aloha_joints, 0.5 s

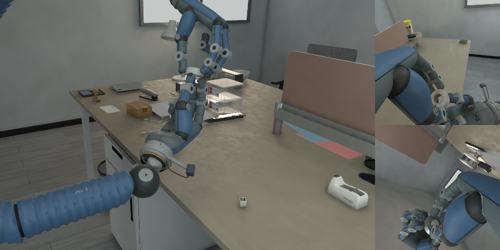R joints 54 -15 136 45 154 44 -117, 776 350 384, 6 40 91, 17 90 -41, 20, tips 27 53 196, 42 101 200, 11 96 198, -19 65 101. L joints 136 -8 -49 75 -99 77 123, 781 370 429, -7 -39 -92, -98 19 -1, 46, tips 26 -34 198, 42 -105 200, 11 -107 199, -18 -69 90. Torso joints 180. Camera 968 -557 625, -21 91 -37, 97 23 2
[2.381, -0.138, -0.849, 1.317, -1.730, 1.343, 2.144, 0.30, 0.026, -0.034, 0.198, 0.042, -0.105, 0.200, 0.011, -0.107, 0.199, -0.018, -0.069, 0.090, 0.938, -0.266, 2.381, 0.788, 2.694, 0.767, -2.043, 0.13, 0.027, 0.053, 0.196, 0.042, 0.101, 0.200, 0.011, 0.096, 0.198, -0.019, 0.065, 0.101, 0.180]

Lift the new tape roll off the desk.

[2.379, -0.140, -0.845, 1.326, -1.725, 1.337, 2.136, 0.20, 0.027, -0.049, 0.196, 0.041, -0.097, 0.198, 0.011, -0.101, 0.198, -0.018, -0.069, 0.090, 0.938, -0.267, 2.381, 0.788, 2.694, 0.765, -2.044, 0.03, 0.027, 0.056, 0.196, 0.041, 0.096, 0.199, 0.011, 0.097, 0.199, -0.019, 0.067, 0.092, 0.180]
